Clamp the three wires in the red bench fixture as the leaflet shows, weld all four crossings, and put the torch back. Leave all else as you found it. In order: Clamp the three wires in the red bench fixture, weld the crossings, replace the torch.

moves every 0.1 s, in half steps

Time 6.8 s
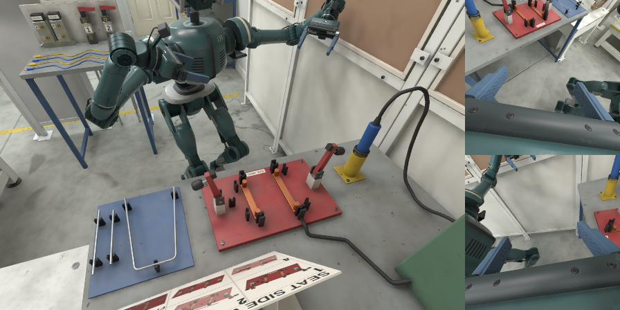C545 R477579425578544545547509412110e392616417 L584592496456559432415498553110e582607586

hold
B504498496
B515494487
B528488475
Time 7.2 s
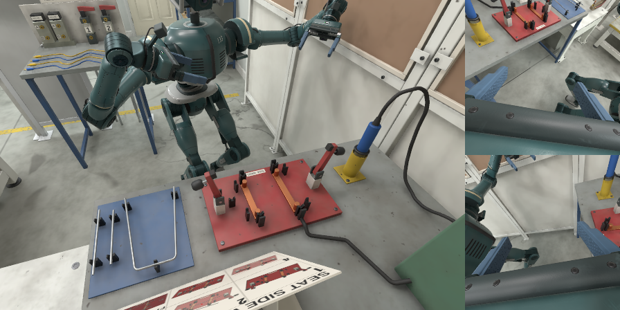C545 R475579420579544543544508411110e391616415 L584592489454559433417498555110e584607581

B540483465
B547479458
B551477455
B550477455
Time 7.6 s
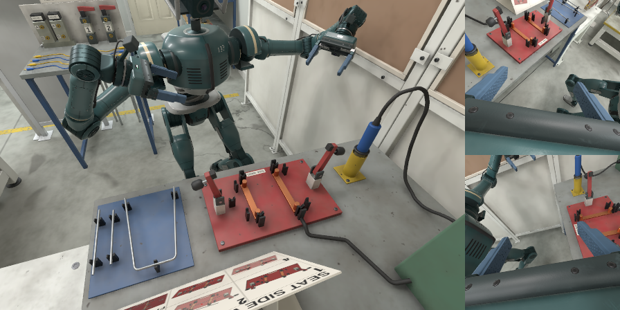C545 R466579399583544534534508406110e381616403 L582592455447559439423498564110e593607544

B544480460
B535485468
B523490479
B510496491
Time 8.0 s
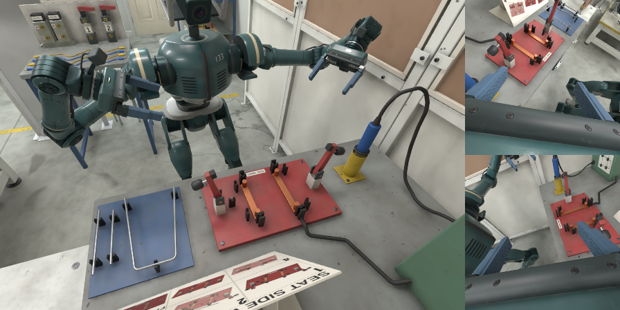C545 R456580380586543525524509403110e372616394 L577592424441559445431497572110e598607512

hold
hold
hold
hold
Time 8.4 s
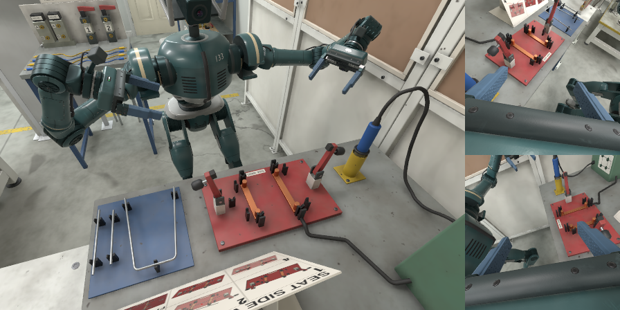C545 R456579381586543525524509403110e372616394 L577592425441559445431498572110e598607512

hold
hold
R496510494491496500460 L499502493500492500460
R493522486482492501460 L499506487500482500460
R488532477475490502460 L497510481500474500460
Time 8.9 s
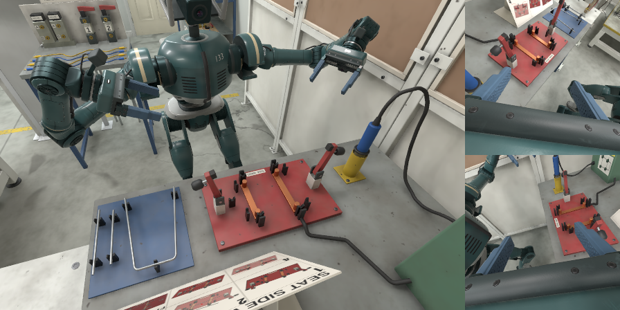C545 R455582379586545525527502404097e372616394 L577593423445559441426498567095e598606514

R486538472468488503460 L496512479498468499460
R485542469466486502460 L497512477498464499460
R486544467466486502460 L500512476500464500460
R487548466466488502460 L500512476500466500460
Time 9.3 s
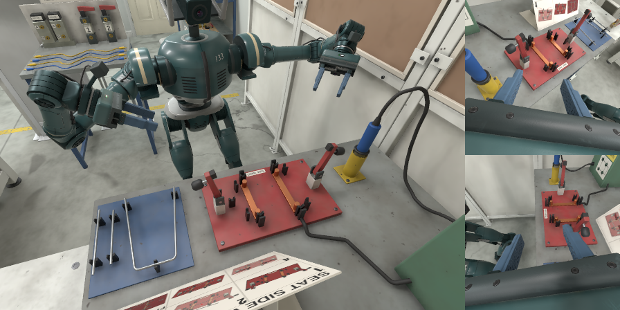C545 R452591372583553521536478409061e372619395 L577596418463559429411498545059e596603521

R487548466466488502463 L499512478498466499460
R484548467465486504500 L498510479498464499460
R485550465465486504500 L496510479497464501460
R486552463466486502500 L497512477497466501500
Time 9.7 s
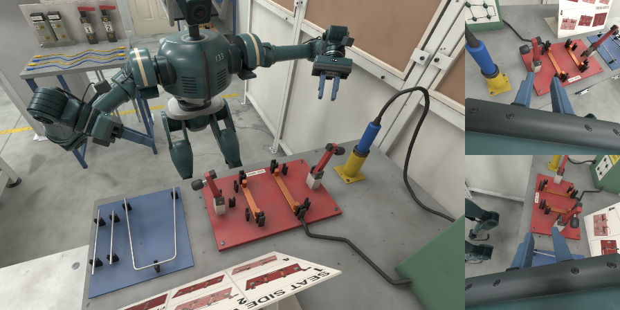C545 R449600366580558515544459420030e371623397 L577598414481559421403499523028e596602521

R489552462466488502500 L499512478500466500500
R491552461466488502500 L500512480500466500500
R491554461466486502500 L500512480498466499500
R493556462466486502500 L498508484498470499500
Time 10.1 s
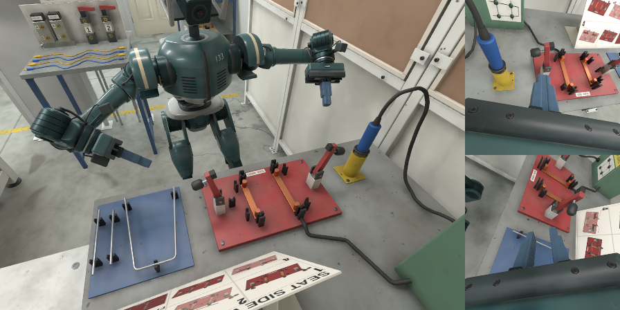C545 R447613356578562506553439441024e370627400 L576601408505558419400500493000e598607513

R495556463466486502500 L499506488499478502500
R497554463466488502500 L501502494500488500500
R501554463465488504500
R505554465465486504500
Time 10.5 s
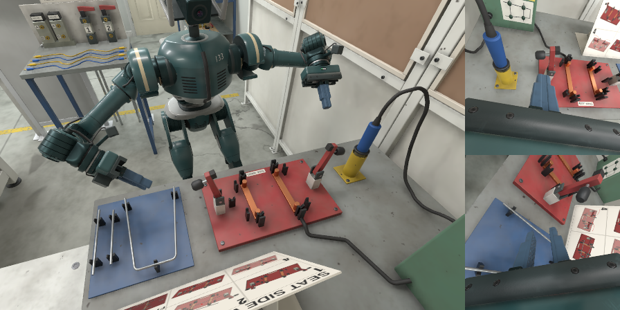C545 R446624348577564498558429461024e370632402 L576602407514558419402500483000e598609508

R507552466466486502500
R510550467466486502500
R516550470466488502500
R523546473466488502500
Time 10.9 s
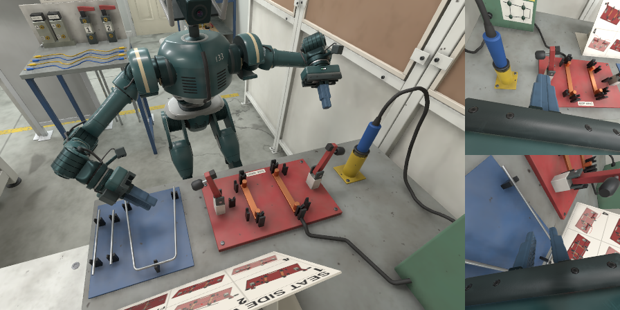C545 R449637340576564488563423491024e372637404 L576602407514558420401500483000e598609508

R526540477466488502500
R525532483473490501500
R522524490482492501500e517520501
R513512495491496500500
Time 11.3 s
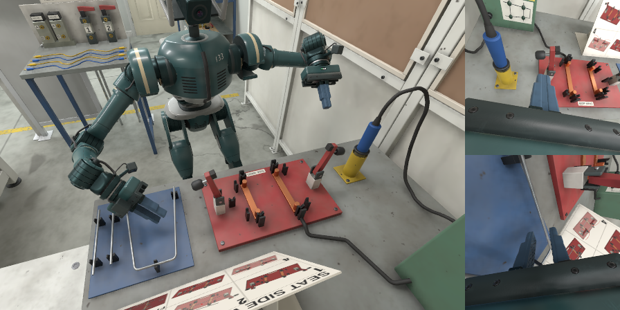C545 R454644336577561481564424512024e375641404 L576602407514558420401500483000e598609508

hold
hold
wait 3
L499502502
hold
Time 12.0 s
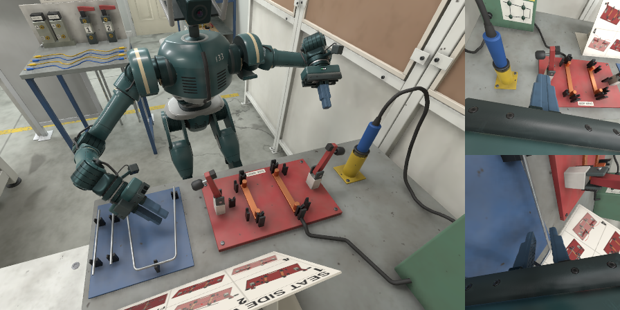C545 R455645336577561480564424513024e375642404 L576602407514558420401500483000e598609508

hold
hold
R510508498
R522516495
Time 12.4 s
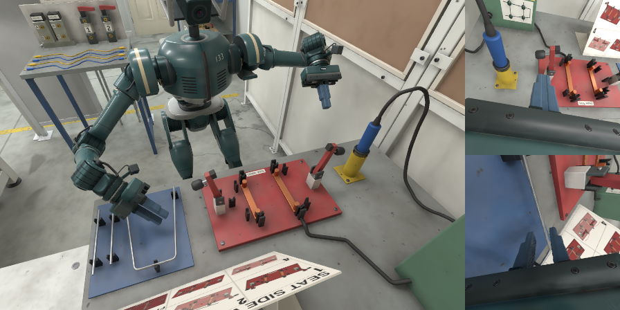C545 R455645335577561480564424513024e376642404 L576602407514558419401500483000e598609508

R531522490
R534524487500502500500
R531522490
R523518493
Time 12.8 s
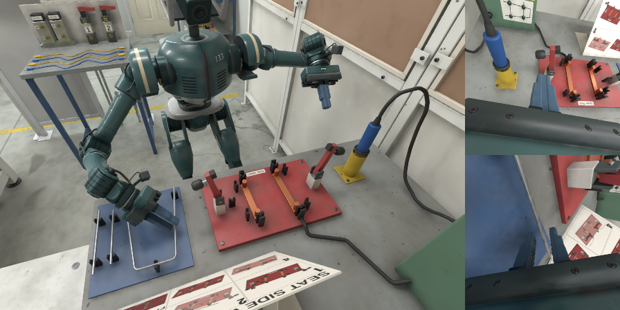C545 R462650333577561480564424512024e381644402 L576602407514558420401500483000e598609508

R513510495
R506504496
hold
R502500501
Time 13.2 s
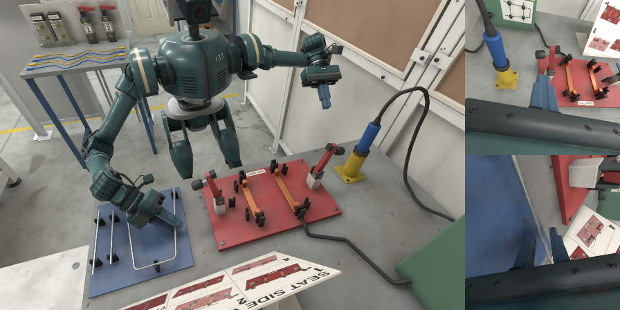C545 R464652332576561480564424512024e383645402 L576602407514558420401500483000e598609508

R502500501500500500476
hold
hold
hold
